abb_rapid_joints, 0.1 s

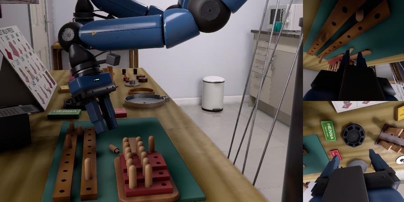R joints 5 27 87 0 -114 -5, 582 -261 166, 0 0 -100, 0 -100 0, 94. L joints -17 34 51 -16 -108 -37, 540 134 60, -29 36 -89, -79 -61 1, 25. Torso joints 716. Base. Camera 569 869 316, -18 -95 -26, -98 18 0
T_ROB_R: MoveAbsJ [5.2,27.2,86.7,0.0,-113.9,-5.2], vmax, fine, tool0;
T_ROB_R: g_MoveTo 94.0;
T_ROB_L: MoveAbsJ [-17.2,34.4,50.9,-15.9,-107.9,-36.9], vmax, fine, tool0;
T_ROB_L: g_MoveTo 25.1;
Set_torso [716.3];
Set_base [0.0,0.0,0.0];

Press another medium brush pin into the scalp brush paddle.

T_ROB_L: MoveAbsJ [-18.8,34.8,48.1,-21.0,-107.5,-41.9], vmax, fine, tool0;
Set_base [-0.1,0.0,0.0];
